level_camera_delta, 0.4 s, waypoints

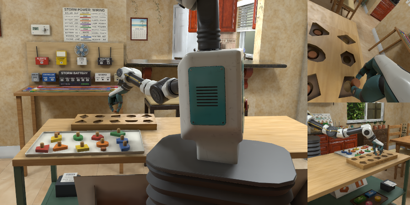R -205 387 1608, 0 100 0, -90 0 43, 9, tips 16 30 124, 16 63 125, 7 45 62, -10 43 56, -22 42 51. Base. Camera 461, 0 21 98, 100 -2 0

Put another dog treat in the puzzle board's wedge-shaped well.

R501527500499500501501t500498500i500501500m500500500r500499500l500500500 B500500500
